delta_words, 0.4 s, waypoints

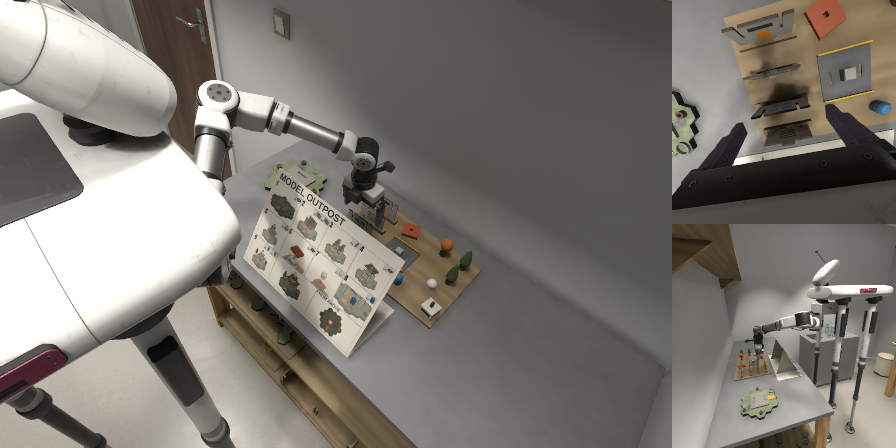R 139 806 793, 10 99 9, 72 -1 -69, 110. Base. Camera 931, 6 74 67, 100 -7 0

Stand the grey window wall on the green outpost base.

R down 51 away 9 tipaway 0 B500500500
